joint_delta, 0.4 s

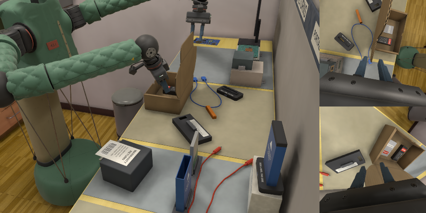R joints 94 47 -86 95 102 -75 4, 865 -192 167, 14 38 -91, -70 69 18, 41. L joints 109 40 -98 85 -64 79 -41, 883 164 250, 3 -34 -94, -100 -8 0, 31. Torso joints 629. Base. Camera 1277 -1111 711, -36 76 -54, 91 41 -4

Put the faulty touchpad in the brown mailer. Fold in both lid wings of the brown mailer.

R459513560453571513271491 L499500500501500499500500 T501 B500500500
